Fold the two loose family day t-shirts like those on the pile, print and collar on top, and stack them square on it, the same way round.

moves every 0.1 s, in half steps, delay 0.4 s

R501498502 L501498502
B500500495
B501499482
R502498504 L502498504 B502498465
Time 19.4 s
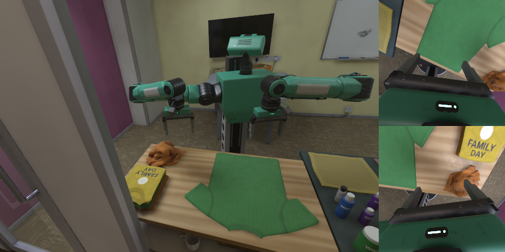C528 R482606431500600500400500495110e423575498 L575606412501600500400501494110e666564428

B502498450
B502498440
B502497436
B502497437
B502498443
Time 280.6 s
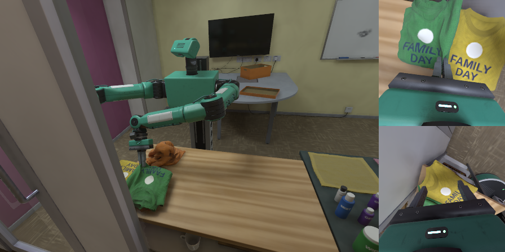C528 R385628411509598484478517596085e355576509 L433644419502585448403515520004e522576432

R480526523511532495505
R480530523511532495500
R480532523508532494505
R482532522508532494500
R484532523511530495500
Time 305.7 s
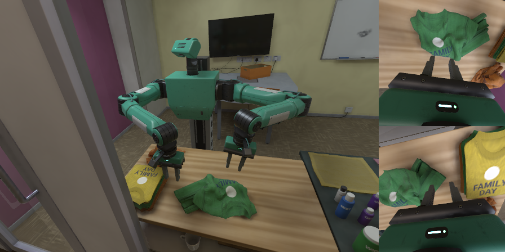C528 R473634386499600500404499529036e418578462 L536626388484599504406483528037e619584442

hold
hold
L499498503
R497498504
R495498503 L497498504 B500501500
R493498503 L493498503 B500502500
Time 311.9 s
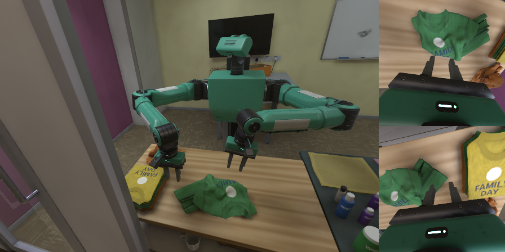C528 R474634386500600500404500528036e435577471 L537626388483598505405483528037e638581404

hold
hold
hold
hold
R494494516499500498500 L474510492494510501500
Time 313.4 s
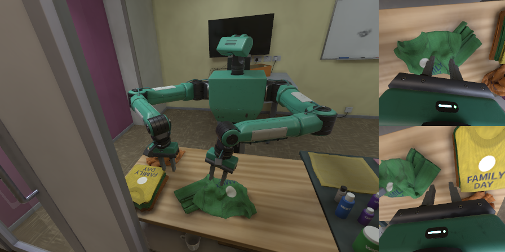C528 R467630400509600497404509528036e424577485 L513638378481598493421489560037e616585404

R486488535499500494500 L442526476486524502500
R486488535499500494500 L442526476486526502500
R488488535497500495500 L445524477486524504500
R495492522498500496500 L467514487490514502500
L491502495
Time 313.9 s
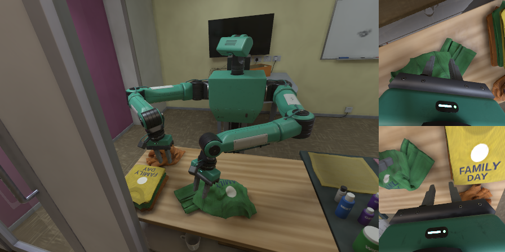C528 R463628409514599496405515528036e418578496 L497645372477596486436496576037e599589407

hold
hold
R501498502
hold
L504496503
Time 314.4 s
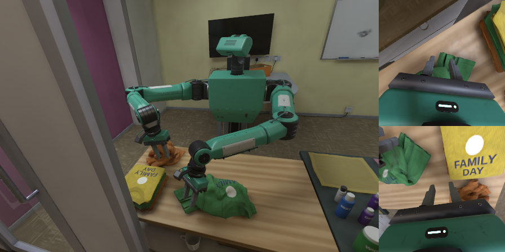C528 R461626413517598495406518528036e416579501 L489648368474595483445501584037e591592410

L505496502
hold
hold
hold
L501512502500504500497
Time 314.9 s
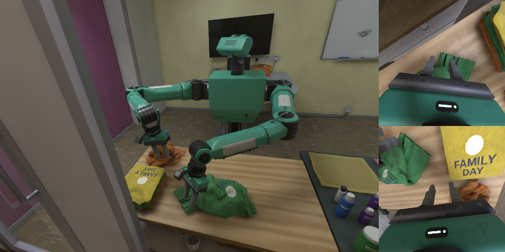C528 R461627413517598495406518528036e416579502 L489648368474595482445501583037e592592410

L500526500503508501500
L499532498503510501500
L499528498500508500500
L501524502
L502522504
L504520503
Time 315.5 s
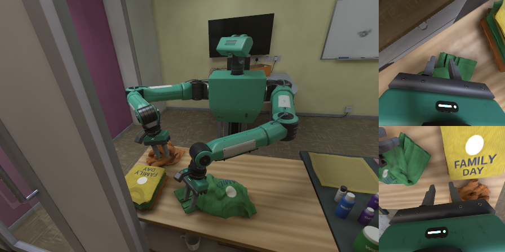C528 R461627413517598495406518528036e416579501 L489652368474595485448499586034e591595410

L503518501
L503510501
hold
hold
hold
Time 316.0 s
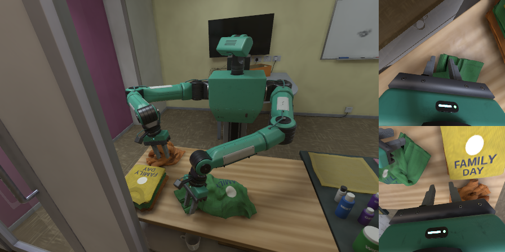C528 R461627413517598495406518528036e416579501 L489659368473595485450500587034e590598411

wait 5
L503498501
L503500501
L503502501
hold
L501500502
L501502502
hold
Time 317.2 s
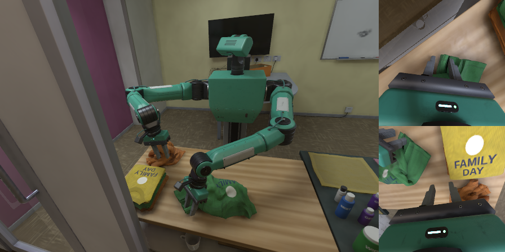C528 R461627413517598495406518528036e416579501 L489660368473595485450500587034e590599411

L503500501
L501500502500500500495
L500502504
L501500506500500500489
L501500506
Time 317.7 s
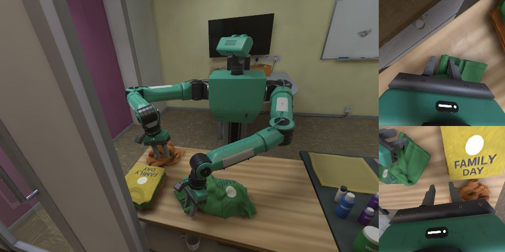C528 R461627413517598495406518528036e416579501 L488661367473595485450500587034e590599411

L500500504498500501495
L499500507
L501500506500500500495
L500500504
L498500505501500502493
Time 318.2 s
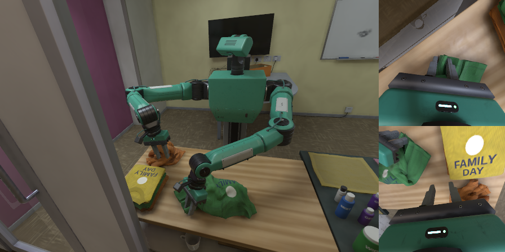C528 R461627413517598495406518528036e416579501 L488662368473595485451500587018e589599412

L499500507501500502493
L501500506500500500500
L499500507
L499500507
hold
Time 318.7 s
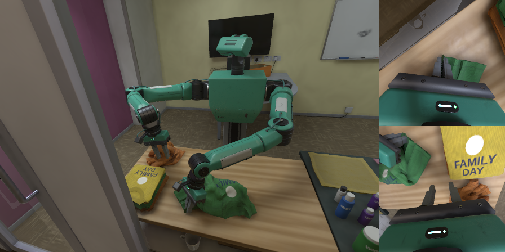C528 R461627413517598495406518528036e416579501 L487663369473595485451499587003e589600412

hold
L503502501
hold
hold
L504480498
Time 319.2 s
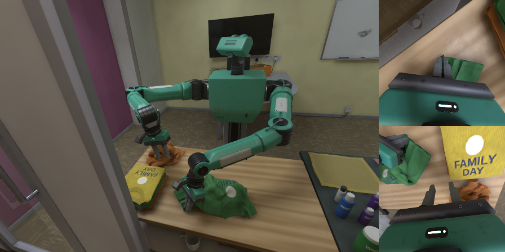C528 R461627413517598495406518528036e416579501 L486663370473595485451500587003e588600412

L507464497
L511456495
L513460494
L514466493
L517472494
L520478495
L522482494
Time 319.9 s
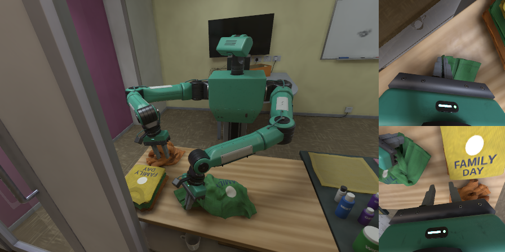C528 R461627413517598495406518528036e416579501 L488656369473595485451500587003e590596411

L523486493
L528486493
L533488491
L535490490
L539492488
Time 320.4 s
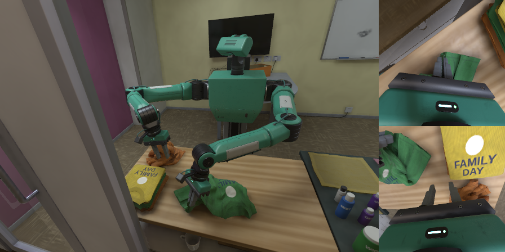C528 R461627413517598495406518528036e416579501 L492650367473595485451500587003e595593409

L538494491
L524496495
hold
hold
hold
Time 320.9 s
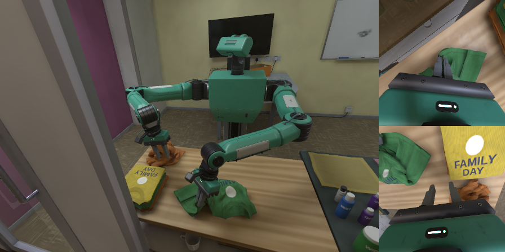C528 R461627413517598495406518528036e416579501 L501648364473595485451500587003e604592406

hold
hold
hold
hold
hold
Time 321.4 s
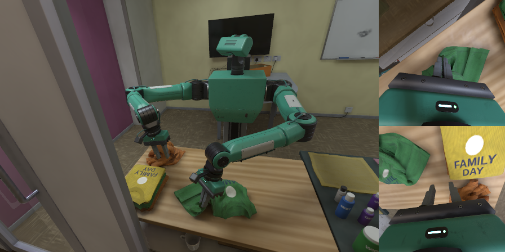C528 R461627413517598495406518528036e416579502 L503648364473595485451500587003e605592406

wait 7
R505498497500502500500 L505498502
R517508479499512503500 L513492500502494504500
R528518460500524504500 L521488497505486506500
R535522452501528506500 L526486494508482507500
R535522452500528504497 L524488495510482506500
R533522458498528505500 L523488498510482506500
R528524460498530505500 L522488499508482507500
R529524462498528505500 L519490498508482507500
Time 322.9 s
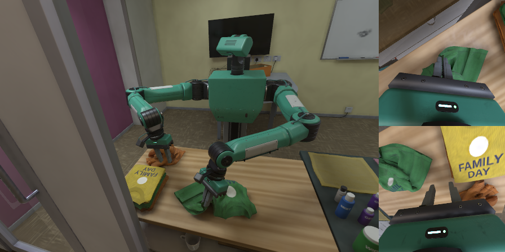C528 R466630406513599493410515541036e419579494 L506646363471595486443495582003e610592405

R528524465501528506500 L519492498508484507500
R527524467501526506500 L517492499508486507500
R525524468500524509500 L517492499505490506500
R524524471501522511500 L513494500503492507500
R522524472501522511500 L515494499505492506500
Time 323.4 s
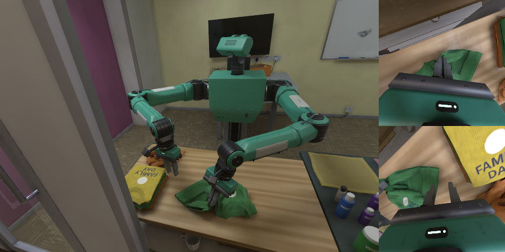C528 R473637394506599490424511564033e426580482 L511644362467594488431484571003e616592404

R521526475501522511500e539500455 L515496499505492506500
R520528477501522511500 L513496498506492508500
R518526478502522510500 L511496499506492508500
R516526482502520508500 L509496500505492506500
R511514490501512506500 L505496502502494504500
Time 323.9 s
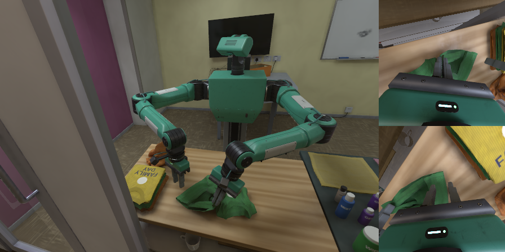C528 R480645385494599491441503581033e435581471 L515643361461592490426476563003e622593403

R504502500499504503500
hold
hold
hold
hold
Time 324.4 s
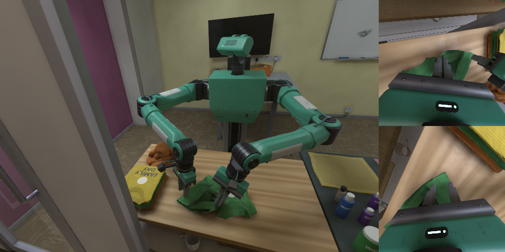C528 R483650382488599493451500587033e442582464 L516643361458590491424471558003e625595403

R503498501
R503498501 L501500502
hold
hold
hold
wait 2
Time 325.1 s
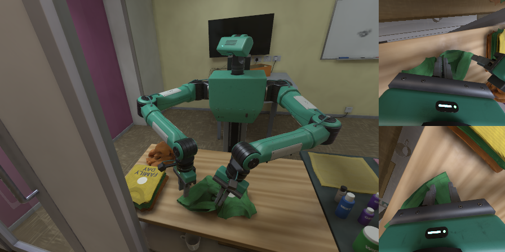C528 R483650382488599493451500587033e441582464 L516643361458590491424471558003e625595403

R508498489500490500500 L503510501505500511500
R515500480500480500497 L503522501511500519500
R517502479500476500500 L504528498513500523500
R513502481500474500500 L502524499511500524500
R509502482500474500500 L503522501512500521500
R508504485500478500500 L503520501511502519500
R507508488498486501500 L502518499506500513500
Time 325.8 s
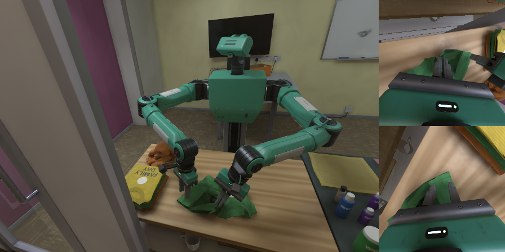C528 R485650379488599492443500582030e444583462 L516646360450587496427461556003e629601404

R507514488 L502518499503500505500
R506520488 L502514499
R502522490 L502514499
R500514496
L501500502
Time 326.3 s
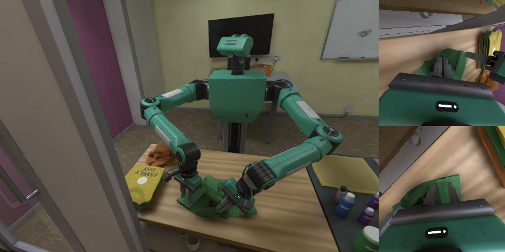C528 R487652374490599490428499570030e447585459 L517652360437578503435445553003e633610405

hold
hold
hold
hold
R504510503
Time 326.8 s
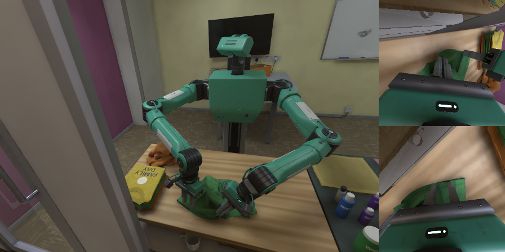C528 R487656372490599490428500570030e449587458 L517655359437578503435445553003e632611406

R506522504501502497500
R506522504
R504512503500500500494
R502504504
R500500504500500500490
R496498506
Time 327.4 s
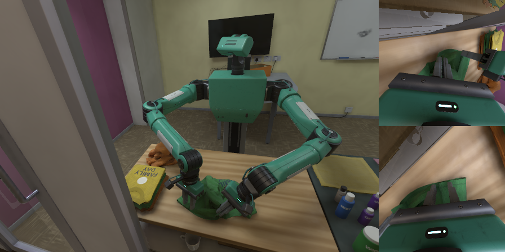C528 R488660372491599491429500571030e449589458 L517655359437578503435445553003e632611406

R494498507500500500493
R494498507
R495498509500500500495
R495498509500500500495
R494498507
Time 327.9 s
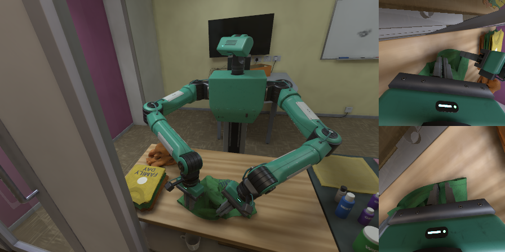C528 R488661373491599491429500570010e448589458 L517655359437578503435445553003e632611406

hold
hold
hold
hold
hold
